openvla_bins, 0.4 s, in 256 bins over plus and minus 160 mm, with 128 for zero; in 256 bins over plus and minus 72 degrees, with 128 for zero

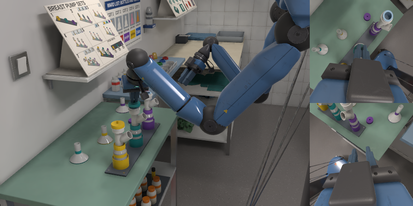R 136 -103 1480, -59 81 -2, -47 -32 82, 28. L -83 -19 1212, -11 56 82, 97 -11 20, 6. Base. Camera 1485, -2 -92 -39

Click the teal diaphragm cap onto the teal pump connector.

128 128 128 128 128 128 76 128 132 133 128 127 128 0 128 128 128
